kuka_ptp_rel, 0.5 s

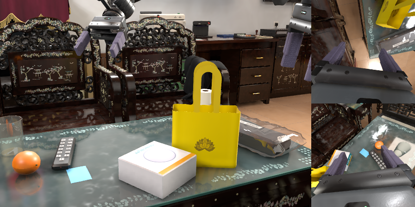R joints 19 72 -65 91 8 1 -113, 515 -416 290, 77 31 -56, 37 -93 0, 94. L joints -2 -2 -26 105 27 -102 133, 390 71 280, 0 -15 -99, -73 -68 10, 94. Torso joints 548. Base. Camera 1072 249 386, -74 -61 -28, -64 77 0

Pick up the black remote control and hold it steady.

R: PTP_REL {A1 0.15, A2 0.01, A3 0.06, A4 -0.15, A5 -0.15, A6 0.11, A7 0.02}
L: PTP_REL {A1 0.19, A2 -0.14, A3 -0.03, A4 -0.21, A5 0.00, A6 0.05, A7 0.03}
SET_base({forward 4.7, left -13.3, turn_left 2.41})
